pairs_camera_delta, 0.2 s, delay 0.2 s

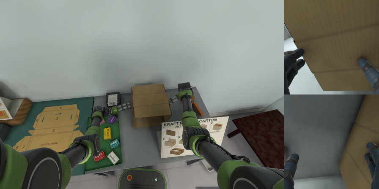R 267 57 1016, -31 50 81, -87 20 -45, 126, tips 0 -75 146, 12 74 146, -12 73 147. L -100 96 975, 96 -25 9, -2 27 96, 105, tips 0 61 146, 12 -60 147, -12 -60 147. Base. Camera 957, 0 -59 -81

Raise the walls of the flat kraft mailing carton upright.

R: position x=-10 y=+3 z=+2 rotation rx=+0.0 ry=+0.0 rz=+0.0 thumb thumb_x=+0 thumb_y=+0 thumb_z=+0 index index_x=+0 index_y=+0 index_z=+0 middle middle_x=+0 middle_y=+3 middle_z=-1 | L: position x=+6 y=+0 z=+1 rotation rx=+0.0 ry=+0.1 rz=+0.0 grip=+1 thumb thumb_x=+0 thumb_y=+0 thumb_z=+0 index index_x=+0 index_y=-1 index_z=+0 middle middle_x=+0 middle_y=-1 middle_z=+0 | base forward=+0 left=+0 turn_left=+0.0
